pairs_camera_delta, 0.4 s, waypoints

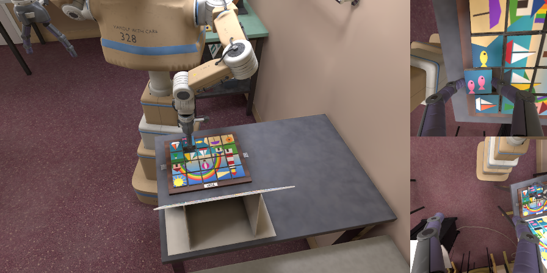R -481 -266 806, 1 66 75, 99 10 -10, 126, tips 0 -74 146, 0 74 147. L -70 17 1092, 0 61 79, 18 78 -60, 45, tips 0 31 146, 0 -31 146. Base. Camera 860, -1 -66 -75

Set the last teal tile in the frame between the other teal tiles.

R: position x=+0 y=+0 z=+0 rotation rx=+0.0 ry=-0.1 rz=+0.1 | L: position x=-1 y=-6 z=-5 rotation rx=-9.6 ry=+1.5 rz=-0.5 grip=+9 thumb thumb_x=+0 thumb_y=+5 thumb_z=+0 index index_x=+0 index_y=-4 index_z=+0 | base forward=+0 left=+0 turn_left=+0.0
